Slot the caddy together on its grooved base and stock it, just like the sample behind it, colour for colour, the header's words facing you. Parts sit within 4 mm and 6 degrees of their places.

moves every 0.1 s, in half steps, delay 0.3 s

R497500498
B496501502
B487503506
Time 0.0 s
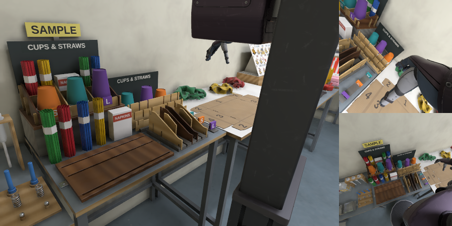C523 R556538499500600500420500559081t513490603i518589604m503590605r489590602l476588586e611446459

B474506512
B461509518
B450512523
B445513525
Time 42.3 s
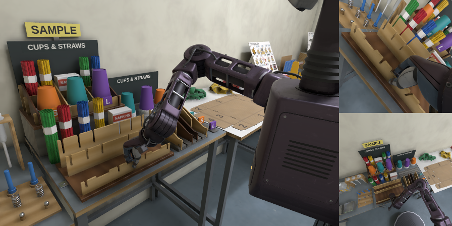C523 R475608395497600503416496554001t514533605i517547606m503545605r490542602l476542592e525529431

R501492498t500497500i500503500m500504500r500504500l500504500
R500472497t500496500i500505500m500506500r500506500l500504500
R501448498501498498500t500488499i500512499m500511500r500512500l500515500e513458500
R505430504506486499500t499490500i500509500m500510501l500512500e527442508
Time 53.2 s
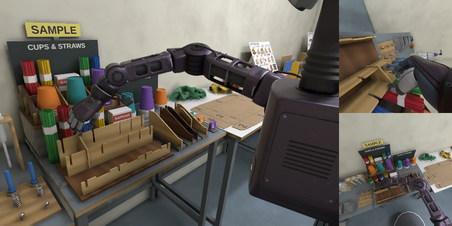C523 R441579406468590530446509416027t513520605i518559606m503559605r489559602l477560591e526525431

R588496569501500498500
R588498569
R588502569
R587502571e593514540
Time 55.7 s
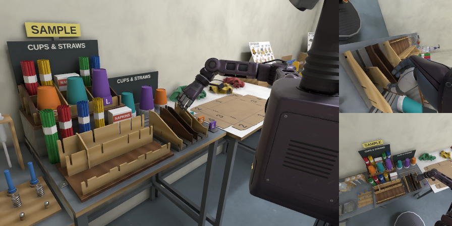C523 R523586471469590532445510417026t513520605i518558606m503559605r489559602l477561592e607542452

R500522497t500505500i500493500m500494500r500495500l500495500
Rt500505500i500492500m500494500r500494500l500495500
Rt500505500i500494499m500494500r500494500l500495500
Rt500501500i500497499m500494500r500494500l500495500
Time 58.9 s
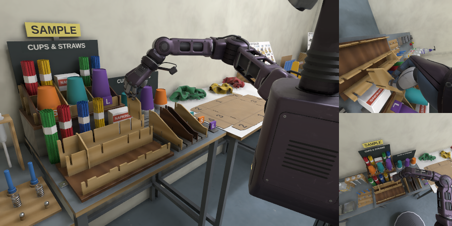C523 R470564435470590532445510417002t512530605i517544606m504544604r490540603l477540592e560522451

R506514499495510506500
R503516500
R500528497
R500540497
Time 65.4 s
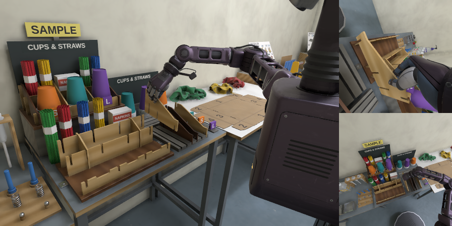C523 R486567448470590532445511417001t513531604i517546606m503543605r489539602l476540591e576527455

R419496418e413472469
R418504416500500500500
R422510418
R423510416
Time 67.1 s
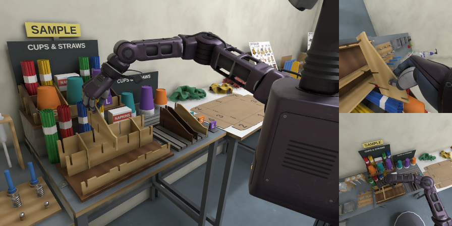C523 R444566407470590531446511416001t513531604i517546606m503543605r489539602l476540591e531520433

R501534496
R501538496
R501544498
R501540498e496516502
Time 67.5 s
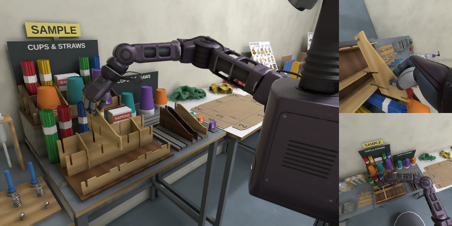C523 R444570407472592528449510415001t513531604i518546605m503543605r490540602l476540591e530524434

R501526498e497508500
Re498500499
hold
hold
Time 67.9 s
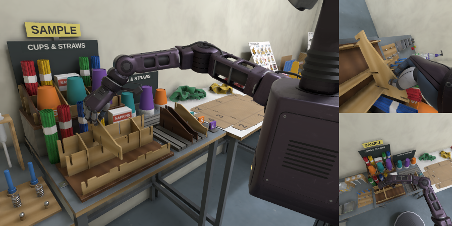C523 R444579407472592528449510415001t513531604i518546605m503543605r490540602l476540591e529527435

hold
R501502496502502501500
R501506496502504504500
R500516497502504504500
R501526498502502501500
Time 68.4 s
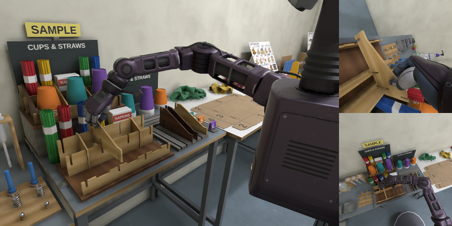C523 R444580407472592528449510415001t513531604i518546605m503543605r490540602l476540591e529527435

R501536498
R501536498
R500522497
R501508496
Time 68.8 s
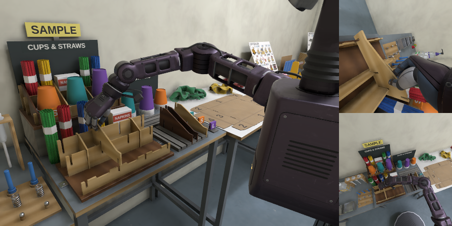C523 R444584407471591530447510416001t513531604i518546605m503543605r490540602l476540591e529529435

hold
hold
hold
R501498498499500502500
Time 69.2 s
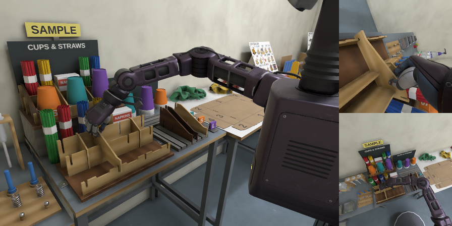C523 R444588407471591530447510416001t513531604i518546605m503543605r490540602l476540591e529530435

R500502500496500502500
R501510498
R501518498
R500526497
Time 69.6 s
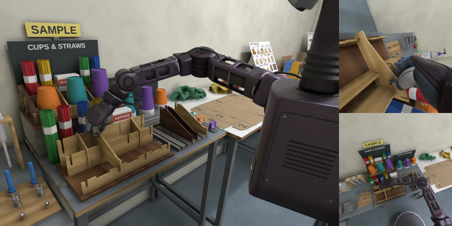C523 R444588407470591529447509416001t513531604i518546605m503543605r490540602l476540591e529531435

R500528497
R501518498
R501506498
hold
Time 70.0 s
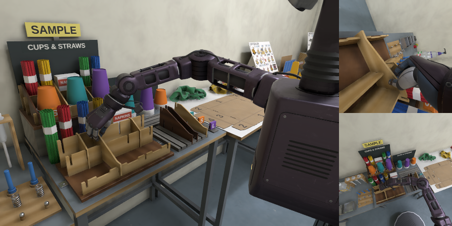C523 R444593407470591528447508416001t513531604i518546605m503543605r490540602l476540591e529534436

hold
Rt500505499i500497499m500499500r499500500
Rt499500500i500499500m500499500r500499500
R501496498t500498500i500502500m500502500r500502500l500502500
R501492498t500496500i500504500m500505500r501503500l499504500e500486497
R500472497t500490499i500512500m500512500r500518501l499512501e500480497
R504450498i500511500m500511500r500514500l499518501e504474501
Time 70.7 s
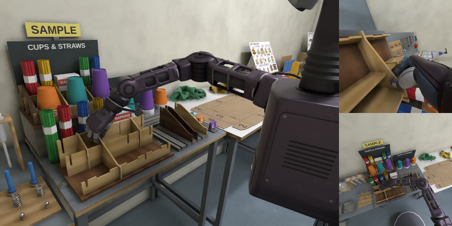C523 R444594407470591528447508416004t513529605i518548606m503544605r490541602l477541591e529535436

R514438511t499494500m500510500r500513499l501514500
R531440529
R553452550502500501500l501504500
R572466567e579482552
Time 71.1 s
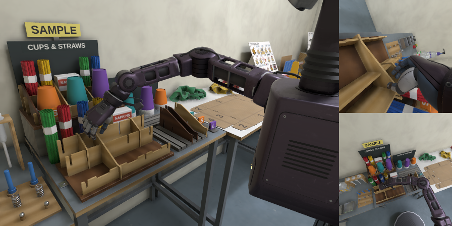C523 R445585408470591528447509416024t513521604i518558606m503556605r490556602l476557592e530529436

R582478577e590490553
R584488578500502500500
R585496580503502500500
R585502580
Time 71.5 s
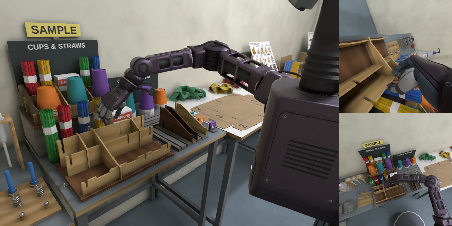C523 R458578421469591529447508416027t512520605i518559606m503559605r490559602l477561592e545526446

R586510578e593520530
R588516576e593520523
R588520576503502500500
R585522577
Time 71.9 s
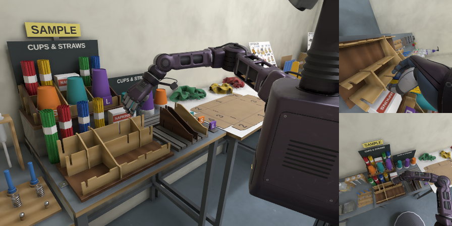C523 R478579440469590530446509416027t512520605i518559606m503559605r490559602l477561592e565529454

R584522578
R581522579
R569520568
R555514554
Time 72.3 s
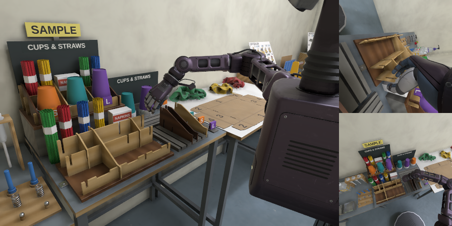C523 R494582454469590531445510417027t512520605i518559606m503559605r490559602l477561592e583535456

R530506530
R510502510502502501500
hold
R500500497
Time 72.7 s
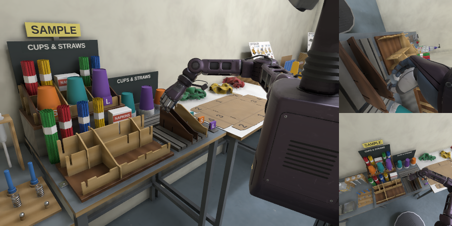C523 R505586466469590531445510417027t512520605i518559606m503559605r490559602l477561592e593539456

hold
R498508499t500506500i500494500m500495500r500495500l500495500
R498526499500500497500
R498542499t500506500i500494500m500495500r500495500l500494500e492504501
R500546497t500505500i500494500m500495500r500495500l500494500e494504501
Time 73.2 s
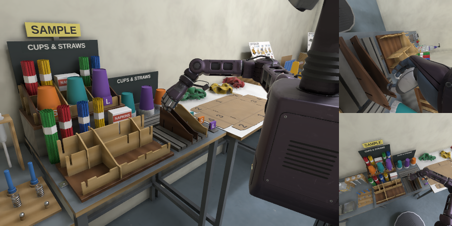C523 R505586466469590532445510417026t512520605i518559606m503559605r490559602l477561592e593539456

R500534497t500505500i500494500m500495500r500495500l500494500e497504500
R501516498t500505500i500493500m500495500r500495500l501493499
Rt500505500i500493500m500495500r500495500l501493499
Rm500495500r500495500l500494500
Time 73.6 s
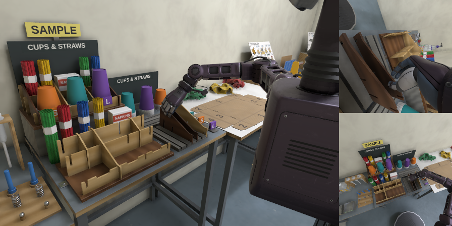C523 R505595466470590531445511417009t513528605i518550606m503551605r490551602l476552592e592540456

Rt500500499i499498499m500495500r500495500
Rt500504499i499497499m500499500r500493500l500497500
Rt501509497i499493498m500500499r500494500l500496500
R500498497t501515496i500493498m500500499
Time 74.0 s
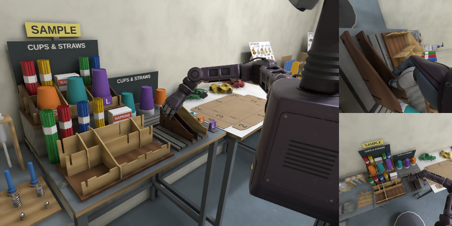C523 R505595466470590532445511417003t512529605i518546607m503545605r490545602l476544592e592540456

R500486497t501514496
R498470496t501512496
R490444487t500511496i499491497r500498499
R477422475
